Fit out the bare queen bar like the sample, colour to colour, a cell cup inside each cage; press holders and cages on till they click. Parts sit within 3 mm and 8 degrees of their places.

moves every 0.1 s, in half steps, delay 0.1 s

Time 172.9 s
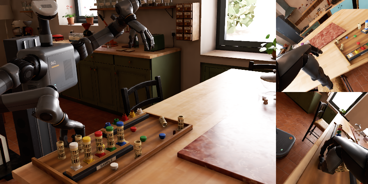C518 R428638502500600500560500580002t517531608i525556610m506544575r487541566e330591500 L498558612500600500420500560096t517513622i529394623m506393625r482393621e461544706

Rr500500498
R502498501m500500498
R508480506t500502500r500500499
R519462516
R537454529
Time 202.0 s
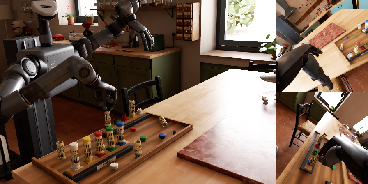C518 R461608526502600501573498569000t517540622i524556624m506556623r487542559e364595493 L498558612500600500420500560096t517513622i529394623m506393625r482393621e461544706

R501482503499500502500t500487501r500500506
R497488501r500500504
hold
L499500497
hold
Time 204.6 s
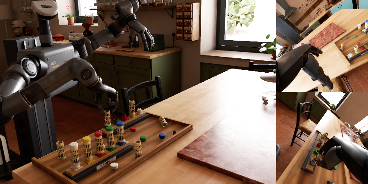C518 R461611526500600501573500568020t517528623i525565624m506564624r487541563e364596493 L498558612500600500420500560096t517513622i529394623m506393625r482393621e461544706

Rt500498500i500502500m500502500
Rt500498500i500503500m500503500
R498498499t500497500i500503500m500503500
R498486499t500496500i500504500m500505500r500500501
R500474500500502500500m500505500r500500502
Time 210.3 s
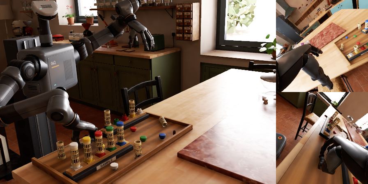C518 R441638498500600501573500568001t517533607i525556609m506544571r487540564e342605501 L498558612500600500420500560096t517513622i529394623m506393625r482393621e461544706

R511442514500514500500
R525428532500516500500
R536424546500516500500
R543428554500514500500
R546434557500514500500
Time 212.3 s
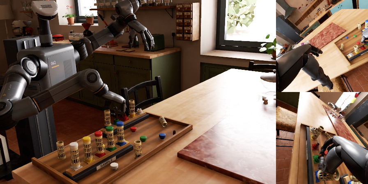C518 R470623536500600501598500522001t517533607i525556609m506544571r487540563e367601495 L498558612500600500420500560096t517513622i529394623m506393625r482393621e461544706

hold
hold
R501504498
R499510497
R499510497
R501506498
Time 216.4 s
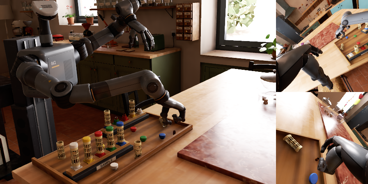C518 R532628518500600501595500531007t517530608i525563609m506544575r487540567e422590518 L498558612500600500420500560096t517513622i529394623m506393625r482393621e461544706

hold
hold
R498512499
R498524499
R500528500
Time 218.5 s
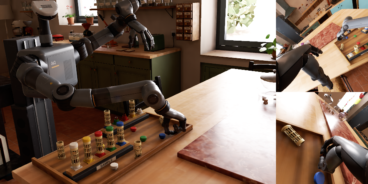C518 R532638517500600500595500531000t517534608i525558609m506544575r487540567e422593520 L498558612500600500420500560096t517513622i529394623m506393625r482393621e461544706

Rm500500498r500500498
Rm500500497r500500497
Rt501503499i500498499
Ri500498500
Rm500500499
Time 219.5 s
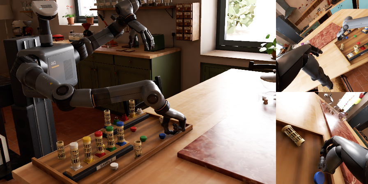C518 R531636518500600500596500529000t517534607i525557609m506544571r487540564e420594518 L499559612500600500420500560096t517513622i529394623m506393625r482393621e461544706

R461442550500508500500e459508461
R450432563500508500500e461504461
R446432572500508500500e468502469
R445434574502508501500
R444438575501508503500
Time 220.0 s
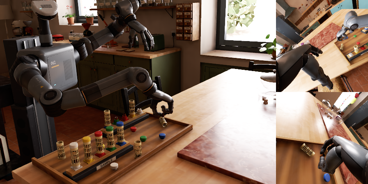C518 R520621533501600500597499523000t517534607i525557609m506544571r487540564e412595510 L498558612500600500420500560096t517513622i529394623m506393625r482393621e461544706

R443440577501508503500
R441448578501508503500
R439458582501508503500
R438480584500508500500
R442508581500508500500
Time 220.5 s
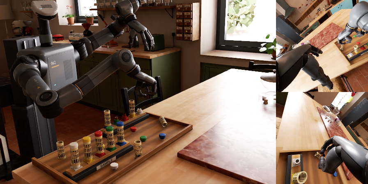C518 R504607554501600500599499515000t517533607i525557609m506544571r487540564e408596508 L498558612500600500420500560096t517513622i529394623m506393625r482393621e461544706

R458546555501508503500
R478574527501508503500
R493570510502508501500
R498552504500508500500
R499526502
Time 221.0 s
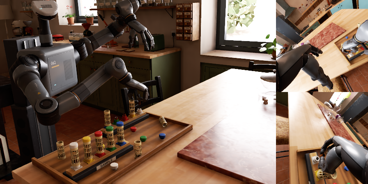C518 R496622565500600500600500506000t517534607i525557609m506544571r487540564e404605510 L498558612500600500420500560096t517513622i529394623m506393625r482393621e461544706

R500508500
hold
hold
R500506500
R499510502
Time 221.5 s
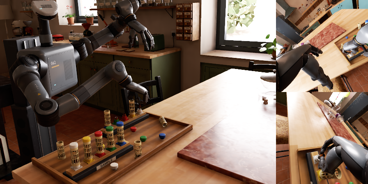C518 R496623565500600500600500505000t517534607i525557609m506544571r487540564e404605510 L498558612500600500420500560096t517513622i529394623m506393625r482393621e461544706

R498508504
R499504502
R500504500
R500506500
R500506500
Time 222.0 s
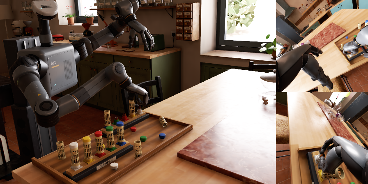C518 R496625565500600500600500506000t517534607i525557609m506544571r487540564e403606510 L498558612500600500420500560096t517513622i529394623m506393625r482393621e461544706

R500504500
hold
R500502500
hold
hold
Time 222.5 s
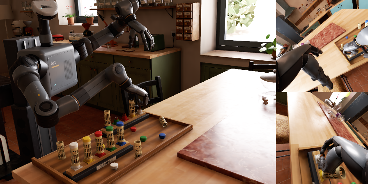C518 R496626565500600500600500505000t517533607i525557609m506544571r487540564e403607510 L498558612500600500420500560096t517513622i529394623m506393625r482393621e461544706

R500502500
R500504500
Rt500501500i500499500
R500502500500498500500t500499500i500501500
Rt500498500i500502500
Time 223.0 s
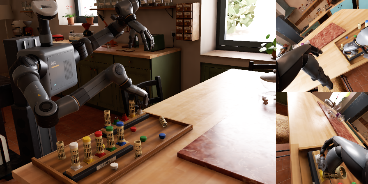C518 R496627565500600500600500506000t517533607i525557609m506544571r487540564e403607510 L498558612500600500420500560096t517513622i529394623m506393625r482393621e461544706

Rt500497500i500503500
Rt500497500i500503500
R498498499t500494501i501507500m500500501
R498480499500502500500t500494501i501507500m500500502r500500502
R500462500t500497500i500504500m500500503
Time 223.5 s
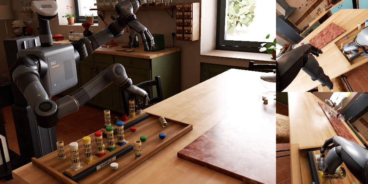C518 R496626565500600500600500506008t517529607i525562609m506544572r487540564e403607510 L498558612500600500420500560096t517513622i529394623m506393625r482393621e461544706

R502460501t500501500r500500502
R499468502m500500502r500500502e511482496
R499482502
hold
hold
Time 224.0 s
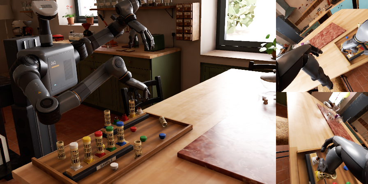C518 R496619565500600500600500506009t517528608i526565609m506544575r487540567e405603509 L498558612500600500420500560096t517513622i529394623m506393625r482393621e461544706

hold
Rt500497504i500504506
Rt499487512i501516514
Rt500471515i503531515
Rt501467511i503531509
Rt501472503i502523501
Ri501510498
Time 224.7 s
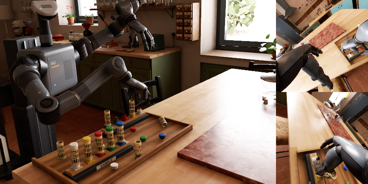C518 R496619565500600500600500506057t517497624i528599626m506544575r487540567e405603510 L498558612500600500420500560096t517513622i529394623m506393625r482393621e461544706

hold
hold
Ri500501500
R500488500t500510501i499491501
R501466498t500516501i499485501
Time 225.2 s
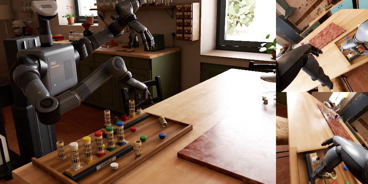C518 R496619565500600500600500506070t517488622i529605624m506544575r487540567e405603510 L498558612500600500420500560096t517513622i529394623m506393625r482393621e461544706

R507446490504502502500t500516501i499486501
R520436476510504502500t500513500i499489500
R535440459514504502500t500513500i499488500
R550460442520504505500t500514500i499489500
R558480428526506506500t500512500i499489500
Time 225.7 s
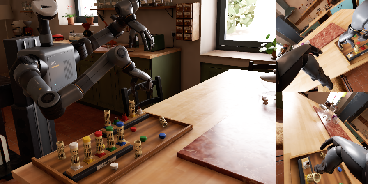C518 R501604559498600508600501503035t517511624i527583625m506544575r487540567e409598509 L498558612500600500420500560096t517513622i529394623m506393625r482393621e461544706

R562494425526508506500t500501500i500498500
R561504427526508506500t500508499i499491499m500500498r500500498
R558514428525508503500t500499500i500496500m500500501r500500499
R554530433523506502500t500502500m500500501r500500501
R547550443521506503500t500506499i499492498m500500499r500500501
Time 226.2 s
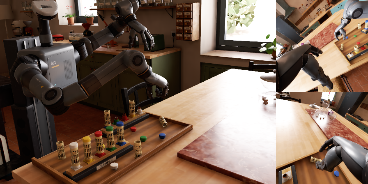C518 R519606538494593535600507498022t517520623i526572625m506544575r487540566e415594512 L498558612500600500420500560096t517513622i529394623m506393625r482393621e461544706

R535566459514504502500t500501500i500500499m500501500
R517576477506504501500i500502500m500501500
R506572492m500500501
R501554498
R500534500500500500500
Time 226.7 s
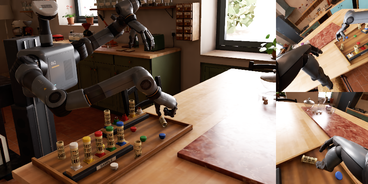C518 R524622532493591542599509496020t517521623i526572625m506544575r487540567e416597515 L498558612500600500420500560096t517513622i529394623m506393625r482393621e461544706

hold
hold
hold
R498500499
R497504501
R497514507500504500500
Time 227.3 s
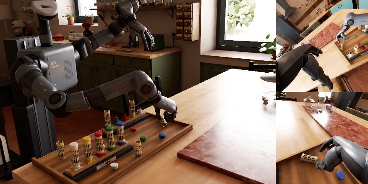C518 R524625532493591542599509496021t517521623i526572625m506544575r487540567e415599516 L498558612500600500420500560096t517513622i529394623m506393625r482393621e461544706

R497524512
R498528513
R499528511
R498526510
R498520508t500505500i500496500
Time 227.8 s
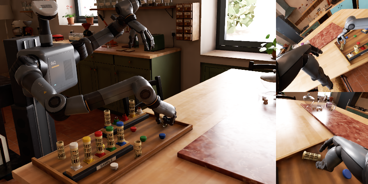C518 R524632535494591542599509494021t517521623i526572625m506544575r487540567e414603517 L498558612500600500420500560096t517513622i529394623m506393625r482393621e461544706

R499514506
R498508504t500505500i500496500
Rt500504500i500496500
Rt500503500i500496500
Rt500503500i500496500
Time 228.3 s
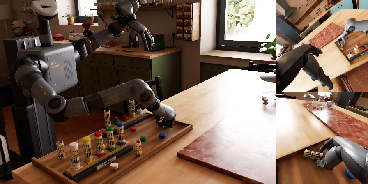C518 R523634536494591542599509494012t517527623i525567625m506544575r487540567e413604517 L498558612500600500420500560096t517513622i529394623m506393625r482393621e461544706

Rt500501500i500498500
Rt500502499i500497499m500500499
Rt500506498i499493498m500500497r500500497
R500488500t500507498
R499464502498502499500t501507499m500500497r500500497e501484489
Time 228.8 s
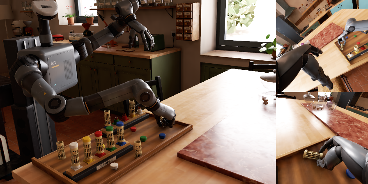C518 R523634536494591542599509494010t517528623i525565625m506544573r487540565e413604517 L498558612500600500420500560096t517513622i529394623m506393625r482393621e461544706

R498446504491502500500m500500497r500500497
R497442507479504501500m500500497r500500497
R496450509471506500500i500493498m500500497r500500497
R495466511469506501500m500500497r500500497
R497478512466506502500
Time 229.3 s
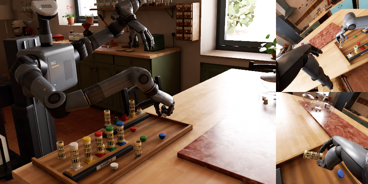C518 R522621538495597524599508488009t516529623i525565625m506544568r487540560e415598515 L498558612500600500420500560096t517513622i529394623m506393625r482393621e461544706

R498488510466506502500m500500497r500501497
R495490511466504502500
R495494511468504502500m500500497
R495494511468506502500m500501498r500501499
R495496511466506502500
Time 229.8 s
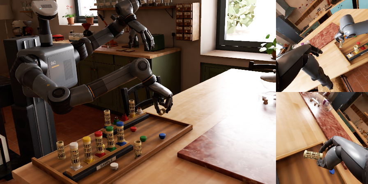C518 R521619539494600496598505482009t516528623i525565624m506544565r487541557e417595516 L498558612500600500420500560096t517513622i529394623m506393625r482393621e461544706

R497496512466506502500
R497498512466506502500
R495500511466506502500
R495500511466506502500
R495502511468506502500
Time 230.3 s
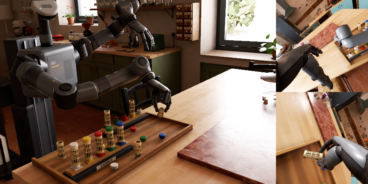C518 R520618541492593465597499475010t516528623i525565624m506545564r487542557e422592520 L498558612500600500420500560096t517513622i529394623m506393625r482393621e461544706

R496502509468504502500
R498502510467504500500
R498502510467506500500e520484523
R495504511466506502500e519486525
R496502509466506502500
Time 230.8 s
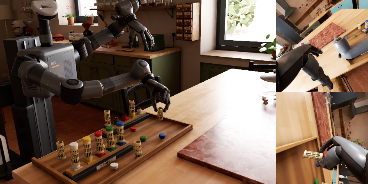C518 R519618543488576436595491471010t516528623i525565624m506545564r487542557e428589527 L498558612500600500420500560096t517513622i529394623m506393625r482393621e461544706

R496504509468506502500
R496506509466506502500t502507498r500501500
R496508509466506502500
R497508507471506502500
R497512507475504501500
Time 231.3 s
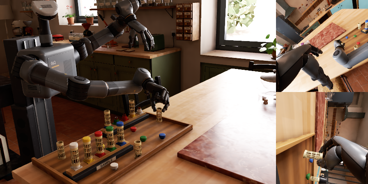C518 R518619544482553417594483469010t517529623i525565624m506545564r486543557e432589536 L498558612500600500420500560096t517513622i529394623m506393625r482393621e461544706

R497516505482502500500
R497514501489502499500
R498508499
hold
hold
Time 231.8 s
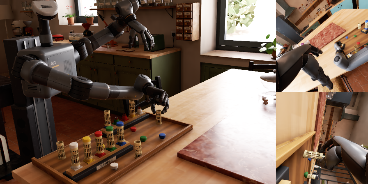C518 R517622545481545413593480470010t517529623i525565624m506545564r486543557e433590540 L498558612500600500420500560096t517513622i529394623m506393625r482393621e461544706

R500506500
R500510500
R500510500
R500508500t502505499i500495499
Rt501502500i500498500
Rt500499500i500501500
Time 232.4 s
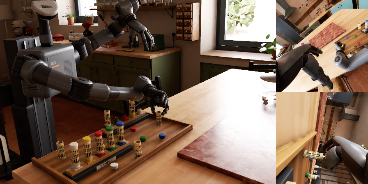C518 R517623545481545413593480470010t517529623i525565625m506545564r486543557e433591540 L498558612500600500420500560096t517513622i529394623m506393625r482393621e461544706

Rt500499500i500501500
Rt500498500i500502500
Rt500497500i500502500
Rt500496500i500503500
Ri500503500m500499504r500499503
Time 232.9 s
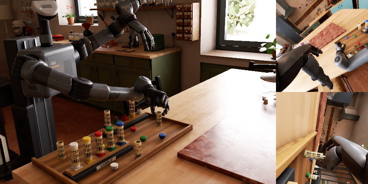C518 R517624545481545413593480470013t517526623i525567625m506545564r486543557e433591540 L498558612500600500420500560096t517513622i529394623m506393625r482393621e461544706

Rt500497500m500499507r500498506
Ri500502500m500498507r500497507
R498498499m500500506r500498506
R498492499m500500504r500499504
R500484500m500501503
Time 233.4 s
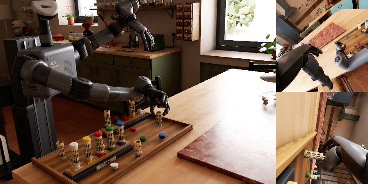C518 R517624545481545413593480470018t516522623i526571625m506543571r487540564e433591540 L498558612500600500420500560096t517513622i529394623m506393625r482393621e461544706

R500470500m500500502
R500460500502500501500r500500501
R500460500506498501500
R499468497513494500500
R499478497520492500500e489482466
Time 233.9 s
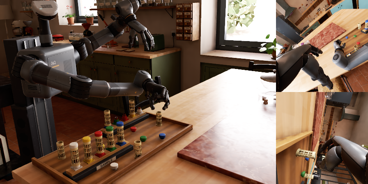C518 R517616545482547414594481470019t516522623i526571625m506544575r487540566e433588538 L498558612500600500420500560096t517513622i529394623m506393625r482393621e461544706

R497486496526490501500e487488463
R497490496530488501500
R498494495530488501500
R500494496530490501500
R500496496530490501500
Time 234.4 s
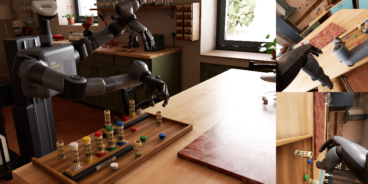C518 R517613545490566426596488476019t516522623i526571625m506544575r487540567e429586528 L498558612500600500420500560096t517513622i529394623m506393625r482393621e461544706

R500494496530488501500
R498496495530488501500
R498496495530490501500
R498498495530490501500
R500498496529488500500
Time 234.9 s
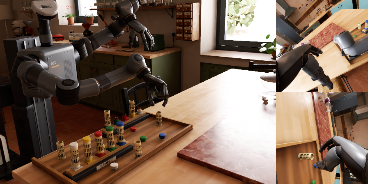C518 R517612544495585447599496484019t516522623i526571625m506544575r487540567e424588520 L498558612500600500420500560096t517513622i529394623m506393625r482393621e461544706

R499496493529488500500
R498498495530488501500
R498498495531488499500e479508479
R500498496531488499500
R501498494530490501500
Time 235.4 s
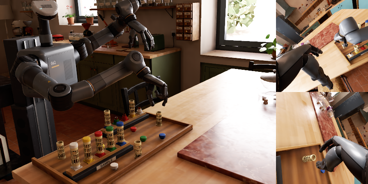C518 R517612544500597475600499496019t516522623i526571625m506544575r487540567e417592513 L498558612500600500420500560096t517513622i529394623m506393625r482393621e461544706

R501498494528490502500
R499500493526490501500
R500500496520492500500
R499500497513496500500
R500500500507498499500
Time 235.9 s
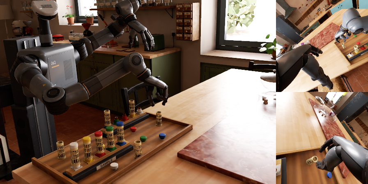C518 R517612543500600497600500504019t516522623i526571625m506544575r487540567e414594512 L498558612500600500420500560096t517513622i529394623m506393625r482393621e461544706

hold
hold
hold
hold
Rt500496501i500505501m500500504
Rt500485502i502517502m500504522
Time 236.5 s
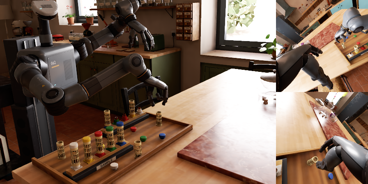C518 R517612543500600500600500505020t516521623i526572625m506544576r487540567e413594511 L498558612500600500420500560096t517513622i529394623m506393625r482393621e461544706

Rt500474501i502526501m500526542
Rt500471498i502526498m500549543
Rt501479496i502519496m500558526
Rt501489497m500537508
Rm500520500
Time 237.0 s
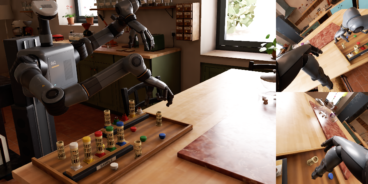C518 R517612543500600500600500505092t517490623i529603625m506595625r487540567e413594511 L498558612500600500420500560096t517513622i529394623m506393625r482393621e461544706

hold
hold
R499502502t500512502i499495501m500493500
R499506502t500517502i499489501m500488500
R501506503t500516501i499489500m500488500
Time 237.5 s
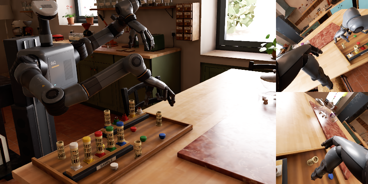C518 R517612543501600500600499505092t517493623i529601625m506603624r487540567e413595511 L498558612500600500420500560096t517513622i529394623m506393625r482393621e461544706

R501504503t500511500i499492499m500488500
R499502502t500511500i499492499m500488500
Rt499514500i499489500m500488500
Rt500514500i499488500m500488500
Rt500510500i499488500m500488500
